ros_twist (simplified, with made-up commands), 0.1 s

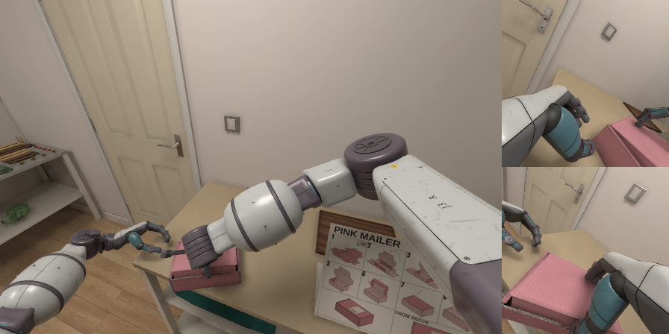R 608 66 905, 3 0 -100, 99 -16 3, 101, tips 21 -3 153, 30 118 155, 6 120 154. L 728 274 858, -33 -85 -42, -93 36 1, 37, tips 21 -29 153, 30 -87 154, 6 -86 154. Base. Camera 153 -12 1542, 85 -11 -52, -13 -99 0

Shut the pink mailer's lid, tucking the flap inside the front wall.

right_twist: {linear: {x: -0.015, y: 0.009, z: -0.017}, angular: {x: 0.00, y: 0.14, z: 0.00}}
right_gripper: {position: 0.103}
right_thumb: {thumb_x: 0.000, thumb_y: 0.000, thumb_z: 0.000}
right_index: {index_x: 0.000, index_y: 0.000, index_z: 0.000}
right_middle: {middle_x: 0.000, middle_y: 0.000, middle_z: 0.000}
left_twist: {linear: {x: 0.000, y: 0.000, z: 0.000}, angular: {x: 0.00, y: 0.00, z: 0.00}}
left_gripper: {position: 0.037}
left_thumb: {thumb_x: 0.000, thumb_y: 0.000, thumb_z: 0.000}
left_index: {index_x: 0.000, index_y: 0.000, index_z: 0.000}
left_middle: {middle_x: 0.000, middle_y: 0.000, middle_z: 0.000}
cmd_vel: {linear: {x: 0.000, y: 0.000}, angular: {z: 0.00}}
